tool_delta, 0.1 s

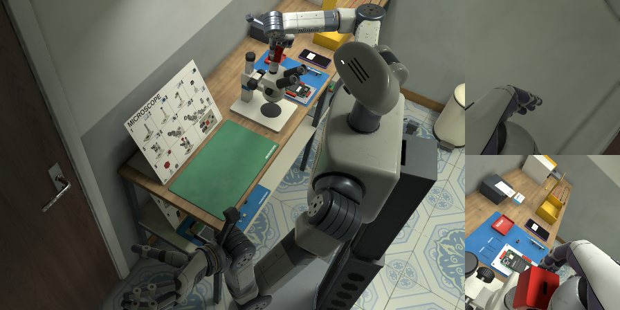R 212 1106 1358, -2 100 0, 53 1 85, 47, tips 14 15 124, 24 75 125, 6 80 125, -10 42 56, -22 42 51. L -148 760 314, -98 -17 0, -6 35 94, 96, tips 15 12 123, 21 -106 124, 4 -106 125, -13 -107 122, -28 -104 102. Base. Camera 2241, 3 79 61, 100 -4 0

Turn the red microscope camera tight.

R501499500498499544485t502514498i499493499m501492498r500500500l500500500 L499500501500500500500 B500500500
